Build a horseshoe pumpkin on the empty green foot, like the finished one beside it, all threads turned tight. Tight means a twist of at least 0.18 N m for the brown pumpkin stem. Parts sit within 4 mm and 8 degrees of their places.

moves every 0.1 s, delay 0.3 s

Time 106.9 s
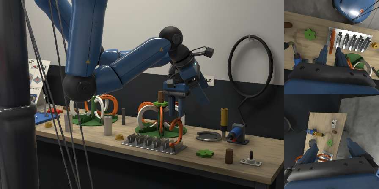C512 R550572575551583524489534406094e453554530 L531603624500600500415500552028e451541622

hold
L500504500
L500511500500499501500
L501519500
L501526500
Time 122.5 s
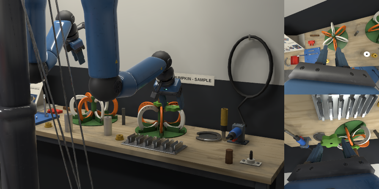C512 R527594636523584550408501540061e471556540 L426559708516583554563534430028e399555612

hold
hold
B501501503
B503505513
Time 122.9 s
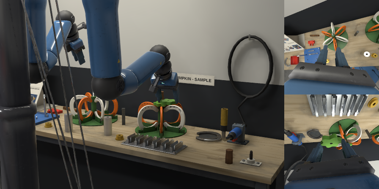C512 R524591640519583552406500534061e472556542 L426559708516583554563534430028e399555612

B506512528
B509518542
R498500504499500500500 B511522553
R498500504 B513526561
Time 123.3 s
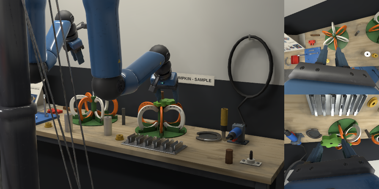C512 R523590642518583553405500532061e472556544 L424559708515583554564534431028e398555613

B514528567
B514529570
B513529570
B513528567
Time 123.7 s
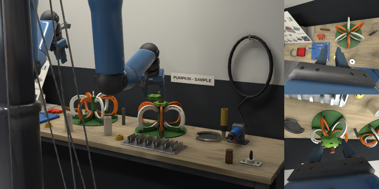C512 R507591667509584554401500517061e473556562 L399559718506583556574534442028e388555619

B512524561
B510520551
B508516539
B506511526
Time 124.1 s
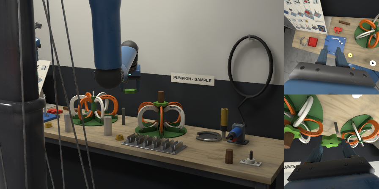C512 R483591695499584555400500498061e468556588 L367559724495583556584534457028e374555625

B503504512
hold
hold
hold
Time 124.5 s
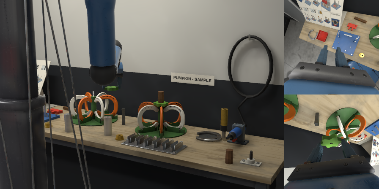C512 R460591713491584554401500483061e463556602 L341560724487583554589533470028e365555627

hold
hold
R493500507500499499500
R488499512501498498500
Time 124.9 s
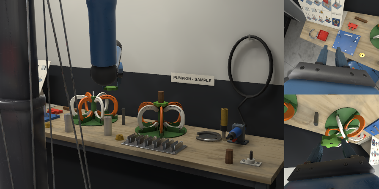C512 R461591712490583554402500483061e463556602 L342559723487583555589534471028e365555627

R483499519502497498500
R478499525502495497500
R472499530502493497500
R468500534502491498500
